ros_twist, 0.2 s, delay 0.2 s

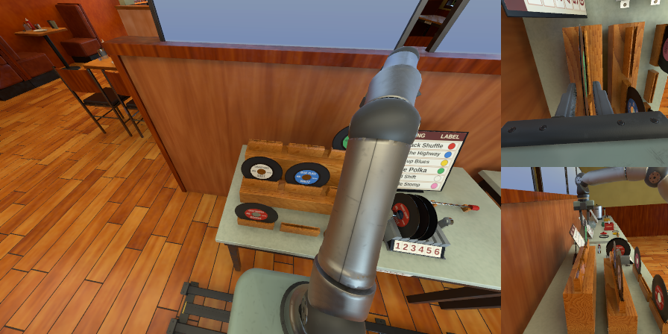R 619 -186 346, 0 0 -100, -100 1 0, 24. Base. Camera 11 162 727, 66 10 -74, 15 -99 0

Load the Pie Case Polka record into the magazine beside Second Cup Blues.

twist: {linear: {x: -0.001, y: 0.000, z: -0.002}, angular: {x: 0.00, y: 0.00, z: 0.00}}
gripper: {position: 0.000}
cmd_vel: {linear: {x: 0.000, y: 0.000}, angular: {z: 0.00}}
